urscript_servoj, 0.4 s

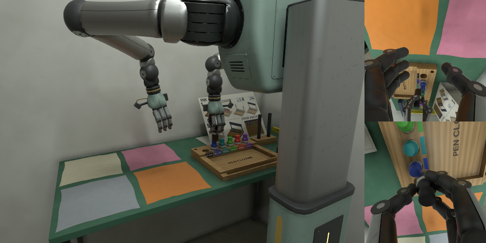R joints 90 16 -112 105 -69 -5 4, 426 -39 151, -3 0 -100, -100 9 3, 28, tips 0 -22 145, 23 8 146, 0 24 147, -23 0 143. L joints 102 54 -118 119 -62 2 -28, 445 225 214, 0 -17 -98, 100 -2 0, 54, tips 0 37 145, 23 -35 147, 0 -35 146, -23 -35 146. Torso joints 863. Base. Camera -478 554 490, 88 -41 -26, -43 -90 -3
servoj([1.5646, 0.2717, -1.9536, 1.8397, -1.2011, -0.0809, 0.0725]) # right
rq_move(199) # right
set_thumb([0.000, -0.022, 0.145]) # right
set_index([0.023, 0.008, 0.146]) # right
set_middle([0.000, 0.024, 0.147]) # right
set_ring([-0.023, 0.000, 0.143]) # right
servoj([1.7831, 0.9410, -2.0564, 2.0759, -1.0828, 0.0400, -0.4912]) # left
rq_move(145) # left
set_thumb([0.000, 0.037, 0.145]) # left
set_index([0.023, -0.035, 0.147]) # left
set_middle([0.000, -0.035, 0.146]) # left
set_ring([-0.023, -0.035, 0.146]) # left
set_torso([0.863])
set_base([0.000, 0.000, 0.0000])

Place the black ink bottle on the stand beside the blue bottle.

servoj([1.5052, 0.1425, -1.9757, 1.6235, -1.1584, -0.0434, -0.0874]) # right
rq_move(229) # right
set_thumb([0.000, -0.007, 0.140]) # right
set_index([0.023, 0.001, 0.143]) # right
set_middle([0.000, 0.010, 0.142]) # right
servoj([1.7833, 0.9413, -2.0561, 2.0774, -1.0828, 0.0396, -0.4901]) # left
rq_move(147) # left
set_index([0.023, -0.035, 0.146]) # left
